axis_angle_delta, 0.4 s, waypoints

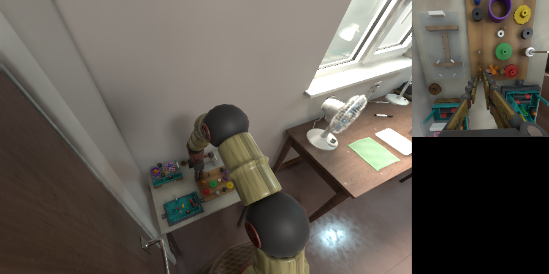R 588 133 52, -1 0 -100, -97 -24 1, 16. Camera 58 180 976, 66 -12 -74, -17 -99 0

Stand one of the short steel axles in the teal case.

position: 0.0 0.0 -0.3; rotation: 0.39 -0.92 0.00 0.1; gripper: 0.0
